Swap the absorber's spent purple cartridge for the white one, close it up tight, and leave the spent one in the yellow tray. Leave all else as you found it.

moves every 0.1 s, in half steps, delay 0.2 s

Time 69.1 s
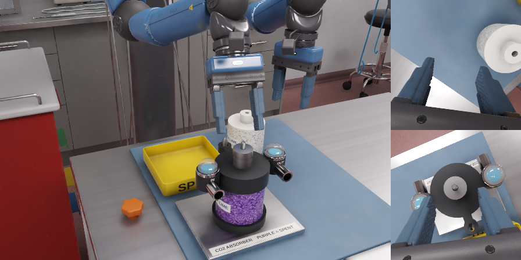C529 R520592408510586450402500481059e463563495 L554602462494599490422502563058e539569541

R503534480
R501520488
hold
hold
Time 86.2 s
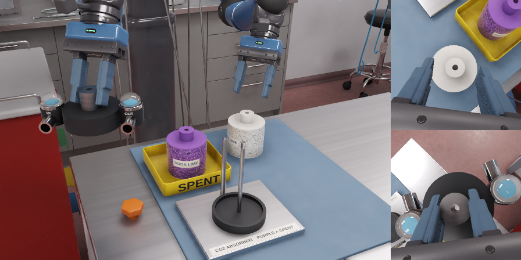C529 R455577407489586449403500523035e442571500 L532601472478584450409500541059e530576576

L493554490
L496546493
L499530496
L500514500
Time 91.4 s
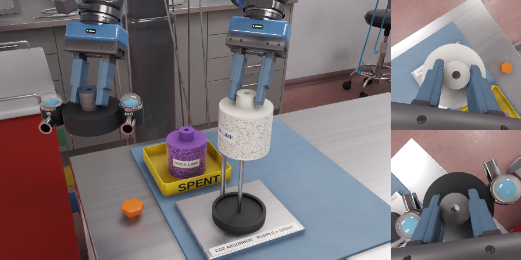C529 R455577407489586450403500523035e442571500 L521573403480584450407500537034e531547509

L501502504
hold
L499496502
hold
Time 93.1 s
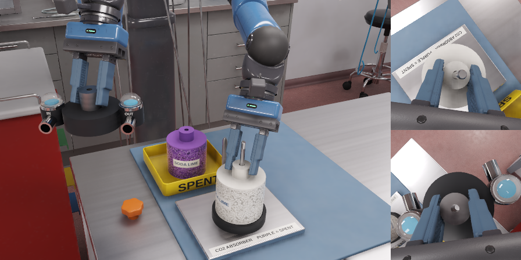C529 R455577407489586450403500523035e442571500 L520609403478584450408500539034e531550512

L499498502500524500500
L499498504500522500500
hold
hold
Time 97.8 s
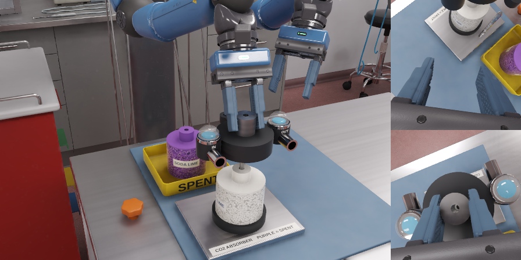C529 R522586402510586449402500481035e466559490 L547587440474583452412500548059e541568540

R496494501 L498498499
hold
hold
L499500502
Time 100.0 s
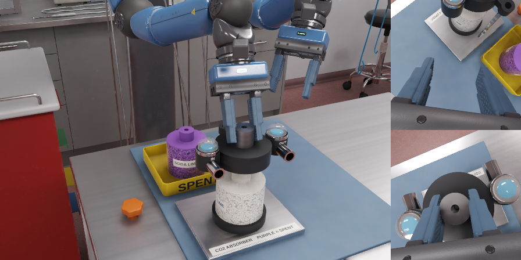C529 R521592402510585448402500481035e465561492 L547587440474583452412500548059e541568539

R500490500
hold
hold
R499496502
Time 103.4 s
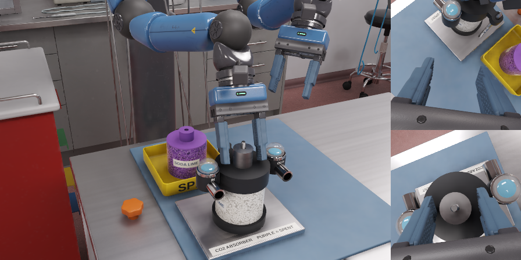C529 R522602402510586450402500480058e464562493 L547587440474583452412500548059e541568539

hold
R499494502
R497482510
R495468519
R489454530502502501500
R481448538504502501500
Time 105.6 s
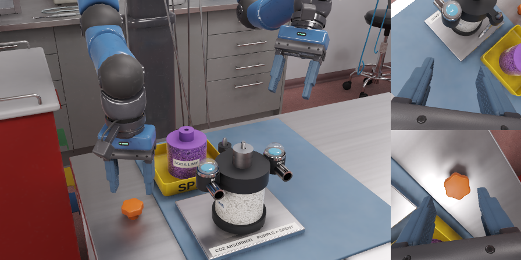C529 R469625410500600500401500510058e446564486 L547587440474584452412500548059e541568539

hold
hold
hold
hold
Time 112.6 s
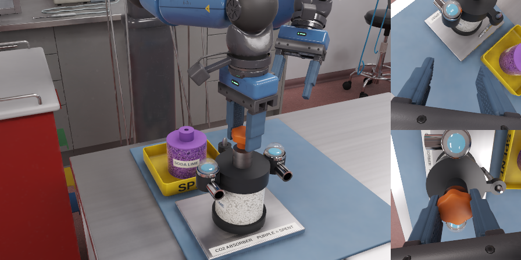C529 R521594404500600500454500589039e475538470 L547587440474583452412500548059e541568539

R498500499500610500500
R500500500502610501500
R500500500502610501500
R499500502500610500500
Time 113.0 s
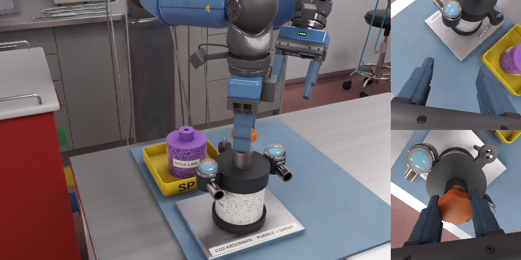C529 R521594404500600500535500594039e475538470 L547587440474583452412500548059e541568539

R498500501500608500500
R499500502502610501500
R499500502500610500500
R499500502500610500500
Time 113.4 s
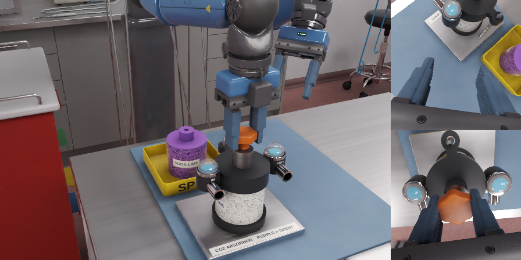C529 R521594404500600500593500536039e475538470 L547587440474583452412500548059e541568539

R499500502502610499500
R499500502501610498500
R499500502500610500500
R499500502500610500500
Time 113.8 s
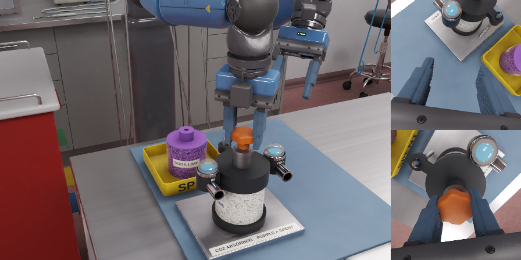C529 R521594404500600500589500454039e475538470 L547587440474583452412500548059e541568539

R500500500500608500500
R500500500500610500500
R500500500500610500500
R500500500500610500500
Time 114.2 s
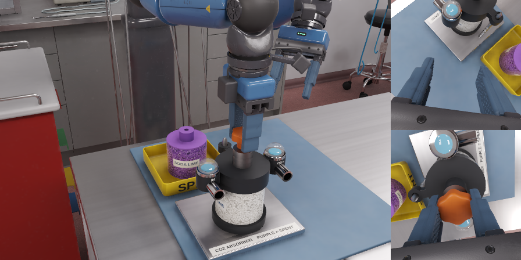C529 R521594404500600500525500403039e475538469 L547587440474583452412500548059e541568539

R500500500500610500500
R500500500500602500500
R500500500500562500500
R500500500500522500500
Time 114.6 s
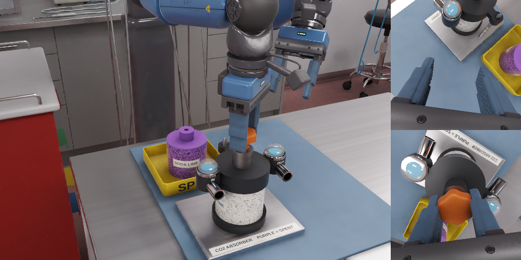C529 R521594404500600500445500416039e475538469 L547587440474583452412500548059e541568539

hold
hold
R500500500500500500520
R500500500500498500500
hold
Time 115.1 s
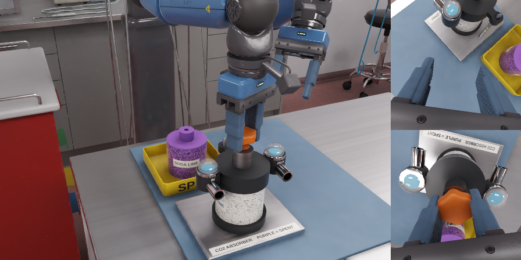C529 R521594404500600500430500428039e475538469 L547587440474583452412500548059e541568539

R500500500500490500500
R500500500500452500500
R500500500500410500500
R500500500500392500500
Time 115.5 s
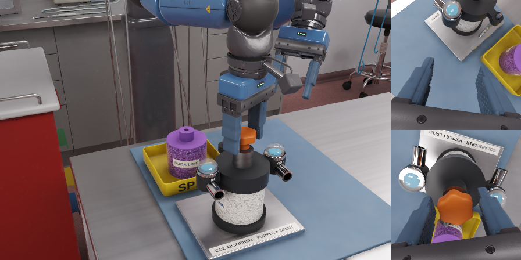C529 R521594404500600500437500422059e475538469 L547587440474583452412500548059e541568539

R499498502500388500500
R499498502501386498500
R500500500501388498500
R500500500500386500500
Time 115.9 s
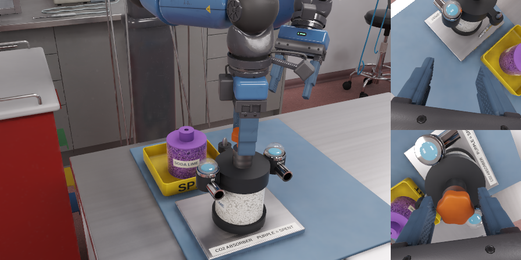C529 R521594404500600500514500401059e475538469 L547587440474583452412500548059e541568539

R500500500500386500500
R500500500500388500500
R500498500500388500500
R499498502500386500500
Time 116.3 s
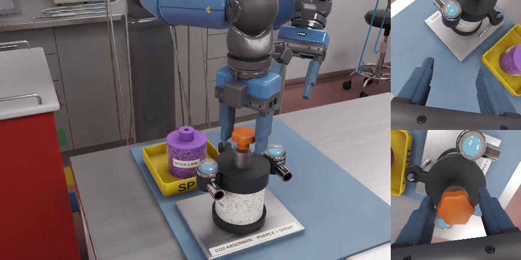C529 R521594404500600500585500447059e475538469 L547587440474583452412500548059e541568539

R499498502500386500500
R499500502500386500500
R500500500500386500500
R500500500500386500500
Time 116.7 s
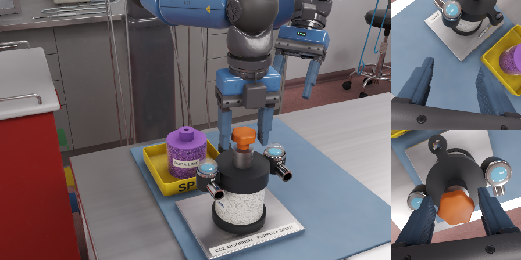C529 R521594404500600500595500531059e475538469 L547587440474583452412500548059e541568539

R500498500500388500500
R500498500500388500500
R500500500500386500500
R499500502500386500500
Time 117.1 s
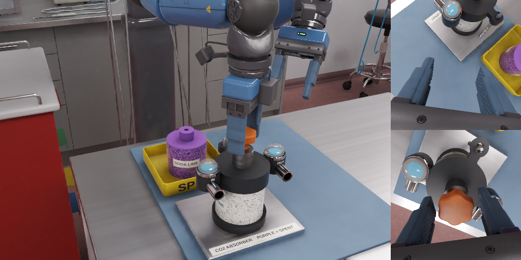C529 R521594404500600500538500593059e475538469 L547587440474583452412500548059e541568539

R499498502500386500500
R500500500501386498500
R500500500501388498500
R498498499498388499500
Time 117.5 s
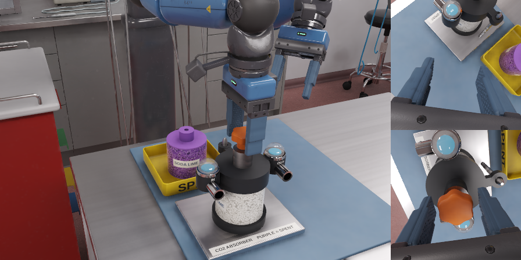C529 R521594404500600500453500588059e475538469 L547587440474583452412500548059e541568539

R498498499498394499500
R499500502500434500500
R500500500500478500500
hold
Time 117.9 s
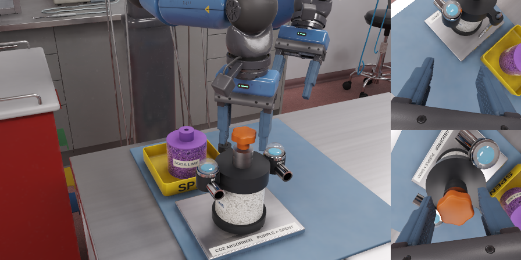C529 R521594404500600500404500528059e475538470 L547587440474583452412500548059e541568539

hold
R499500502500500500470
hold
hold
R500498500
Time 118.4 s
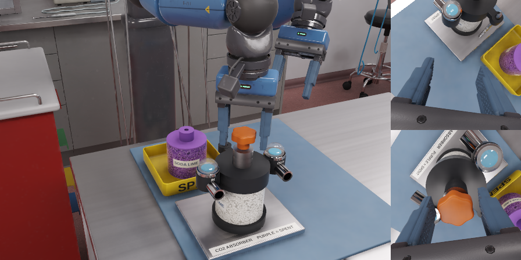C529 R521594404500600500403500524059e475538469 L547587440474583452412500548059e541568539

hold
hold
R500498500500508500500
R500498500500550500500
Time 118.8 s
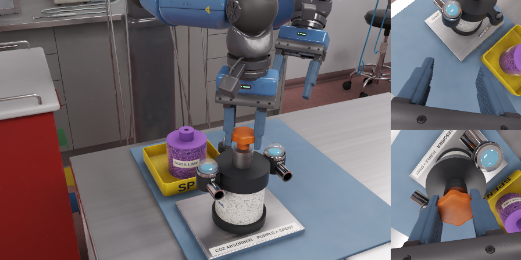C529 R521594404500600500403500524039e475538470 L547587440474583452412500548059e541568539

R500498500500592500500
R500498500500610500500
R500498500500612500500
R500498500500614500500
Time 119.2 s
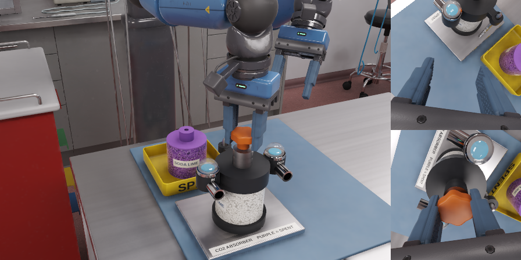C529 R521594404500600500418500557039e475538470 L547587440474583452412500548059e541568539

R500498500500614500500
R500498500500614500500
R500498500500614500500
R500498500500614500500
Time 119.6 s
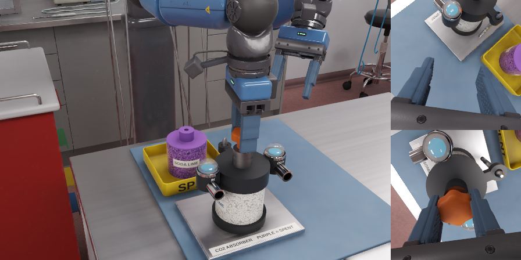C529 R521594404500600500491500600039e475538470 L547587440474583452412500548059e541568539

R500498500500614500500
R500498500500612500500
R500498500500608500500
R500498500500582500500
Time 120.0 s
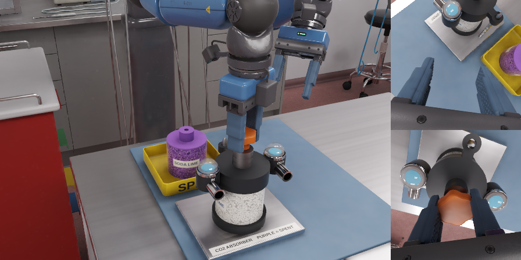C529 R521594404500600500571500571039e475538470 L547587440474583452412500548059e541568539

R500498500501552498500
R500498500501540498500
R500498500500538500500
R500498500500538500500
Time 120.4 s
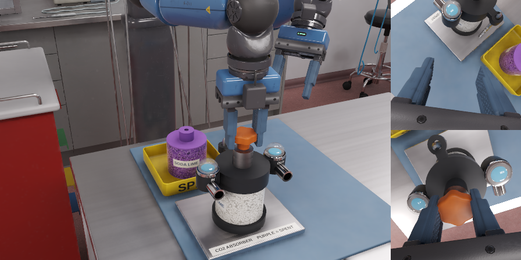C529 R521594404500600500599500516039e475538470 L547587440474583452412500548059e541568539

R500498500501542498500
R500498500500568500500
R500498500500598500500
R500498500501612498500
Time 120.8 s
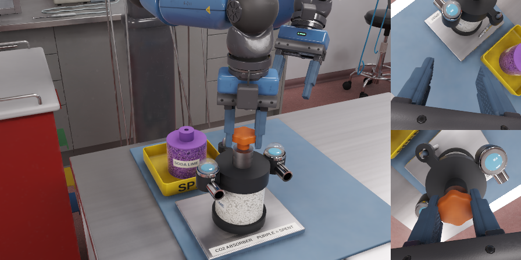C529 R521594404500600500599500485039e475538470 L547587440474583452412500548059e541568539

R500498500500614500500
R500498500500614500500
R500498500500614500500
R500498500500614500500
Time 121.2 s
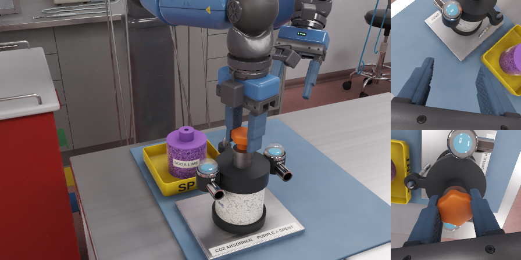C529 R521594404500600500558500418039e475538469 L547587440474583452412500548059e541568539

R500498500500612500500
R500498500500612500500
R500498500500606500500
R500498500500566500500
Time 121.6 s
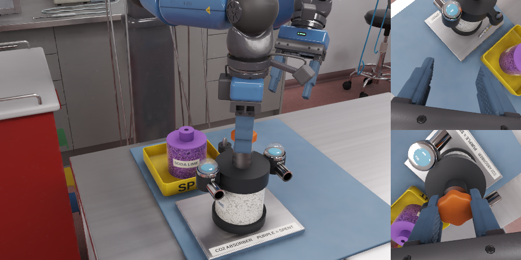C529 R521594404500600500475500403039e475538469 L547587440474583452412500548059e541568539

hold
hold
hold
R500498500500500500519
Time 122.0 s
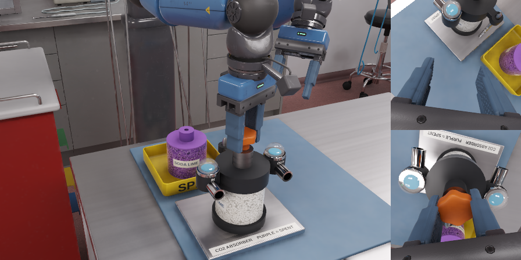C529 R521594404500600500431500428039e475538469 L547587440474583452412500548059e541568539

hold
R500498500500498500500
R499498502500490500500
R499500502500452500500
R499500502500410500500
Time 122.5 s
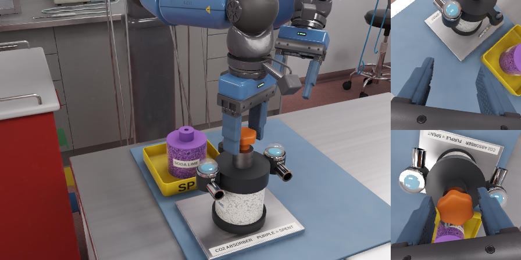C529 R521594404500600500432500427058e475538469 L547587440474583452412500548059e541568539

R500500500500392500500
R500500500500388500500
R500500500500388500500
R499500502500388500500
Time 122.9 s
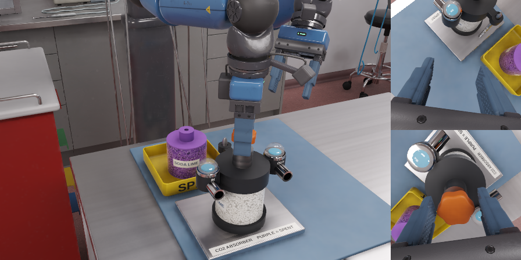C529 R521594404500600500492500400058e475538469 L547587440474583452412500548059e541568539

R499500502500386500500
R498500501500386500500
R498498499500386500500
R500498500500386500500
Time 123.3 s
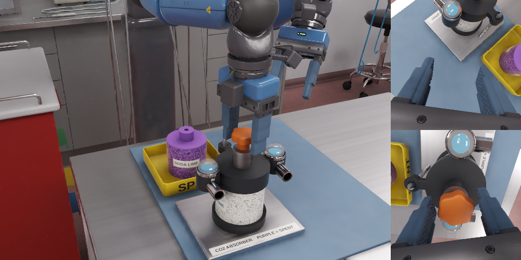C529 R521594404500600500571500430058e475538470 L547587440474583452412500548059e541568539

R500498500500386500500
R500500500500388500500
R500500500500388500500
R499500502500386500500
